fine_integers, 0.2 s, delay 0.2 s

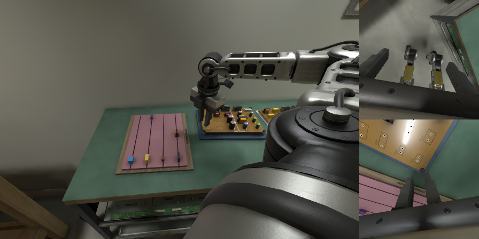R 310 -464 900, 0 0 -100, -99 17 0, 21. L 388 113 1022, 0 0 -100, 0 -100 0, 110. Base. Head -50 40. Camera 95 -65 1274, 49 -59 -64, -77 -64 0
31014,-46380,90047,20283,-23977,39,2063,38776,11320,102203,-31414,-31,1,11000,0,0,0,-8745,6914

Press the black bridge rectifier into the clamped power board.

30535,-35445,89153,26786,-16410,-20,2063,38786,11317,102209,-31418,-31,-6,11000,11,-7,2,-8738,6914
